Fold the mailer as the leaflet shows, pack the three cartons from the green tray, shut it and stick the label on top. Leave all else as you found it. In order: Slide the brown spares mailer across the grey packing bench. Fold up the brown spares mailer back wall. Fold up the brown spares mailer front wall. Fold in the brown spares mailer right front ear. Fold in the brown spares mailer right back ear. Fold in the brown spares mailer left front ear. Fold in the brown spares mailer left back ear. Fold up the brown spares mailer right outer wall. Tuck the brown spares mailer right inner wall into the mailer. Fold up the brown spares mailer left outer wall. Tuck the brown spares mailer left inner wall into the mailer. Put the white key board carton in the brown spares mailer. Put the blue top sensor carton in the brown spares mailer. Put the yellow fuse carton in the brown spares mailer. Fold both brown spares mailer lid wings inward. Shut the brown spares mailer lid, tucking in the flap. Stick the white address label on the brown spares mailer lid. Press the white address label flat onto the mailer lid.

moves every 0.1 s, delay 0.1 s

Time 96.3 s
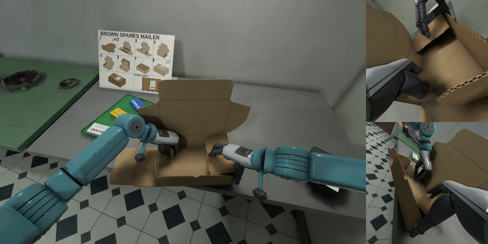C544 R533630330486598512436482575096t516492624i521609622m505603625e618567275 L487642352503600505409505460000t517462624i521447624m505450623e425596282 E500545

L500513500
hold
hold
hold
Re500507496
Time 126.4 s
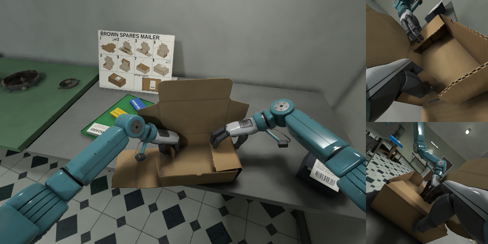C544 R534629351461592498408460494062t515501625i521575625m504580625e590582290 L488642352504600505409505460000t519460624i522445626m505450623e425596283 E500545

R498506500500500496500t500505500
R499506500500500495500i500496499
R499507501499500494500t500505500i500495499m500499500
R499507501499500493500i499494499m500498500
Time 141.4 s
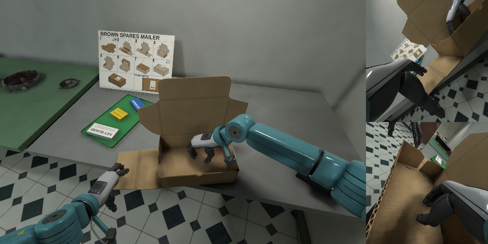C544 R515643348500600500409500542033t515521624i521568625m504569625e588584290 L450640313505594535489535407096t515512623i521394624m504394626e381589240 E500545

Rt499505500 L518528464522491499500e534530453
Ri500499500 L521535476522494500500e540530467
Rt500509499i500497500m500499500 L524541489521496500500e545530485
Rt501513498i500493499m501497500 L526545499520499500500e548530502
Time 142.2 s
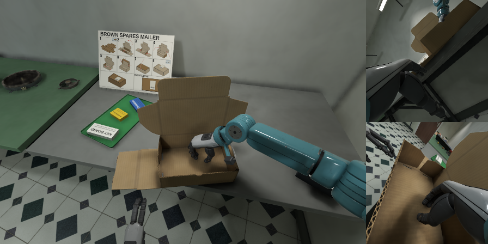C544 R516643348501600500409501542026t516524624i521563624m505566624e588584290 L466665302500564577500577436096t515512623i521394624m504394626e412612224 E500545

Rt499500500i500506501m499504501
hold
Rt499501501i500506502 L498501512
R501515498500500501500t499502501i500506502 L497503527
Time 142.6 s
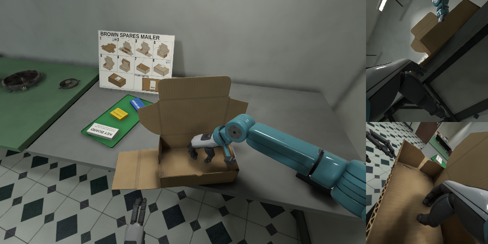C544 R515643348501600500409501542030t515522624i521565624m504569624e588584291 L465666304500564577500577436096t515512623i521394624m504394626e412612225 E500545

Rt499503501i501507502m500501501 L497501533499501500500
Rt499504501 L496496529499502499500
Ri501508501 L495485519499505496500
L495473508499508493500
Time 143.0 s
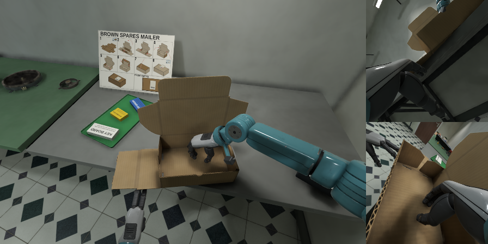C544 R515642348501600500410500543032t515522625i521568625m504570625e587584291 L464663315504565576500576435096t515512623i521394624m504394626e410612230 E500545

Rt499505500i500506501 L498465500499510491500
L503463497498511489500
Rt499506499 L505464499498510489500m500499499
L505464502498508490500
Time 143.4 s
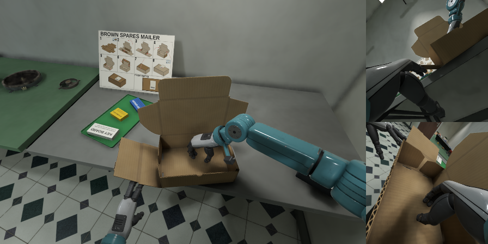C544 R515642348501600500410500543033t515522625i521571626m504570625e588584291 L465649314524564573501575433096t515512623i521395624m504394626e397605230 E500545

Rt499506499 L502464504499505492500
Rt499507499i500503501 L499464504500502495500
L505466505500499495500e493495503
Rt499508499i499502500 L516468507500497493500
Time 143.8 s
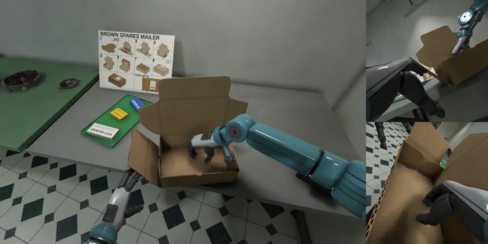C544 R515642348500600500410500543033t515522625i521571626m504570625e588584290 L466633315533562571506574433096t515512623i520396625m504394625e391600230 E500545

L524470509499496491500i501498499
Rt500509499 L525471509499496490500
L518479507500497493500i501497499
Ri500501501 L508491505
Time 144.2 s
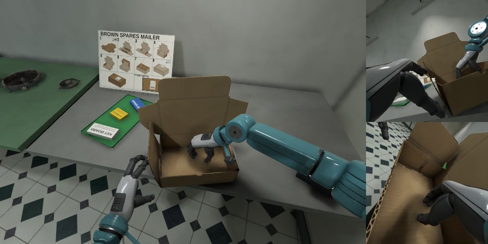C544 R515642348500600500409500543033t515522625i521571625m504570625e588584290 L475622317537559572518572432096t515512623i521398625m504394625e397604232 E500545

Rt500509498 L502499503i502494498
Rt500510498i500500501
hold
Ri500501500
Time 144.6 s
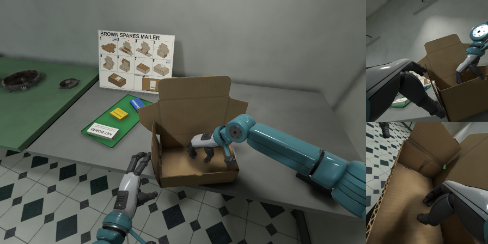C544 R515642348499600501409499542029t514525624i521569626m504570625e588584290 L476621318536558573519572433096t515512623i522393624m504394625e399606232 E500545

Ri500501500
Rt501505499 L500501502i500499500
Rt501503500 L500502503
Rt501501500 Li499500500
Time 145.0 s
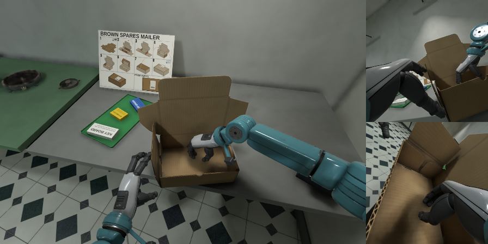C544 R515643348498600501409498542024t515530623i521569625m504569625e588584290 L476621318537558573519572433096t515512623i522393624m504394625e399606232 E500545

Rt501499501 Li500501500
Rt501498501i500502501
Rt501497501m501500500
Rt501496502 L504502503501499501500t500501500i500499500m500499500
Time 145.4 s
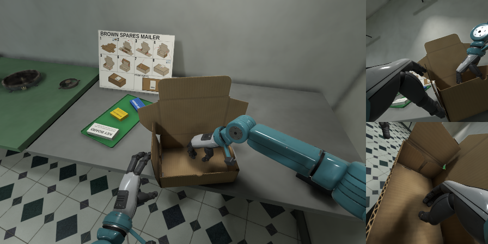C544 R515643348498600501409498542024t515530623i521569625m504569625e588584290 L476621318536558573519572433096t515512623i521393624m504394625e399606232 E500545

Rt501495502 L513503509505495506500t500502499i500498499m500498499
Rt501494502i500503501 L520504514508492510500
Rt501492502m499500500 L518502516505494509500
Rt501491502 L511501516500498505500
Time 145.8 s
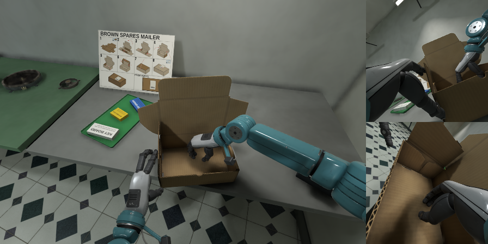C544 R515642348499600501409498542024t515530623i521569625m505569625e588584290 L481622322525555580516579441096t515514622i521395624m504392624e410611234 E500545

Rt501490502 L505500517496501502500e504501514
R504516497t501489502i500504501 L504499515493505501500i501495498
Rt501488502 L505500512492510501500i501495497
Rt501487502 L505501509492515501500i501494497
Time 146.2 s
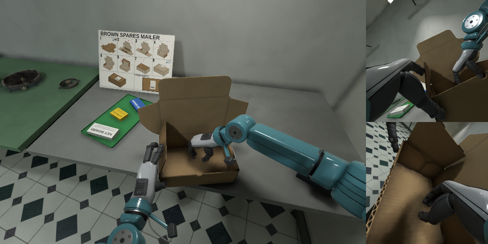C544 R515642348499600501409499542024t515529624i521568625m504569625e588584290 L483622327527561575512575435096t515515622i521395624m504392624e410611238 E500545

Rt502486502 L506502509491518501500i502495497
Rt502485502i499505500 L506503509490520501500i502494496
Rt502485502i499506500 L507503509488519502500t502498501
Rt502484502 L507504509486517502500i502495496
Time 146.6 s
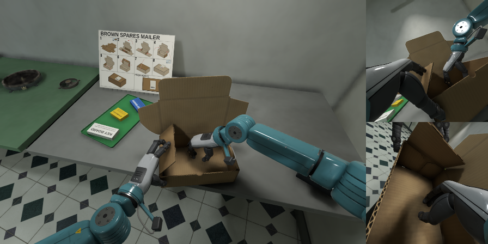C544 R515642349499600501409499542026t515528624i521570625m504569625e588584290 L487623329544571555491564424096t515516621i521391622m504392624e399603249 E500545

Rt502483502i500504501 L507505510484514503500i501495497e483470542
Rt502483502 L506507510482511504500t500492502i500500501m500501500
Rt502482502i501502501 L505509510480508506500t500490503i499504503
L504510509479506507500i499505503m500502501
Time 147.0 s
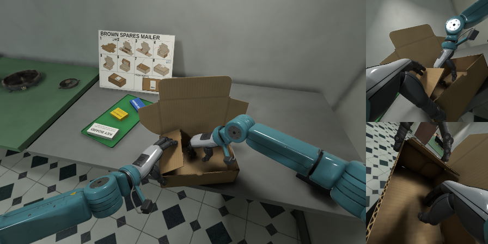C544 R514643349499600501409499542028t515527624i521571625m504569625e588584290 L489626331547584529474544414096t514515621i522389621m504392624e394592266 E500545

Rt502481502i501502501 L503510509479502508500t501491503i499505502m500502501
L502509508482501509500t500490503
Rt501481502 L499507505488503510500t500489503i500503501m500502501
Rt501483502i501501500 L496504502496507510500
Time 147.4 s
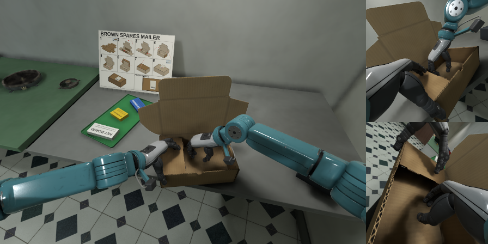C544 R515642349499600501410499543033t516522624i521571626m504569625e588584290 L489629332537593506467519407096t517514622i521394623m504392624e396583278 E500545

L493502498502512508500t499488503i500502500m500503500
Rt500487501 L490500496506516507500t497492502i500501500
Rt500490501i500498500 L489500497507518506500t495492502i500504502m500507501e487479503
Rt500492500 L489501500506518506500t494499500i500503502m500503501e489477506
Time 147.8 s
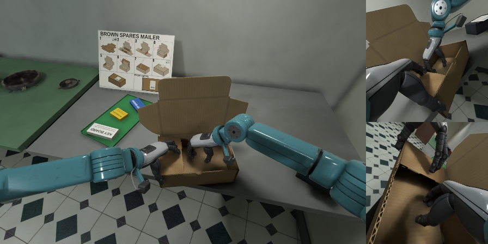C544 R514642349500600501409500543039t515516625i522572626m504569625e587584291 L487629329529595507448522418095t522505625i521396624m504393624e393577279 E500545

Rt500495500i499497499 L489502504506518507500t493497501m500508502e493476509
Rt500498500 L490503506505516507500t493498500
Rt501501500 L495503504502510504500t496505499i500499500m499503501
Rt501503501 L498503501500503502500t499510497i500494498m499496500
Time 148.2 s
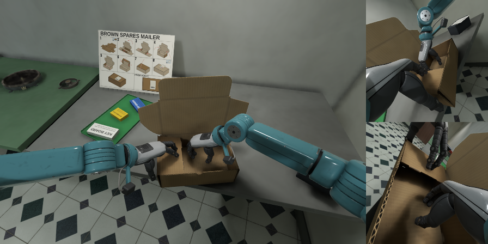C544 R515642348501600500410500543040t515514625i521570625m504569625e587584291 L484628330524597509431523432092t516504625i521398625m505396625e391569282 E500545

Rt500505500i500499500 Lt499510497i500494498m499495499
Rt500506500 Lt500506498m499495499
Rt500507500 Lm499497499
Rt500508500
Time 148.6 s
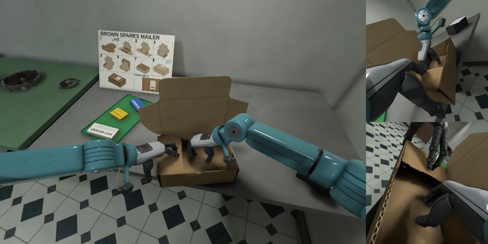C544 R515642348501600500410501543038t515516625i521570625m504569625e587584291 L483629330523597509430523432096t515514622i521394624m504390624e390569282 E500545

Rt500510499
Rt501511499 Lm499501500
Rt501512499
Rt501513499 Le501509496
Rt500514498i500497500 L501502502m500502500e501518491
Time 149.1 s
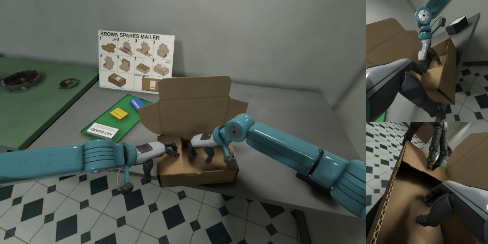C544 R515642348501600500410501543037t515518625i521571625m504569625e588584291 L483629330523597509430523432096t515515622i521393624m504390624e390571281 E500545

Rt500515498 Le502522488
Rt500516498 Lm501502501e503523487
Rt500517497 Le504523486
Rt500518497i500496500 Lm501502501e506524485
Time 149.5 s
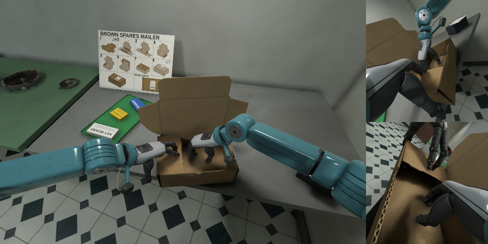C544 R515642348500600500410500543037t515518625i521571626m504569625e588584290 L483629330523597509430523432096t515515622i521393624m504390624e392580276 E500545

Rt500519497 Le507524485
Rt501516497 Lm500503501e506517489
Ri500497500
Rt501507499
